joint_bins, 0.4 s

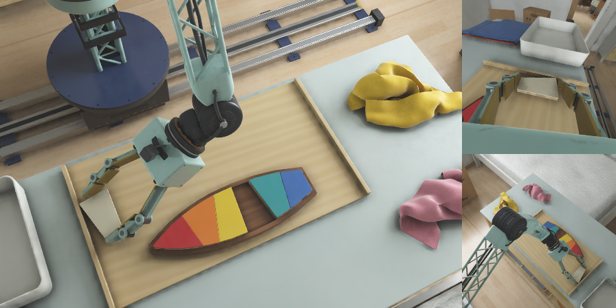R joints -5 61 96 -75 58 -27, 863 -206 840, 7 -82 -57, -100 -8 0, 108. Torso joints 144. Camera 1269 -149 1804, -38 23 -89, 45 89 4

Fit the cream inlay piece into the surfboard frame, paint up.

128 126 129 129 128 127 138 128
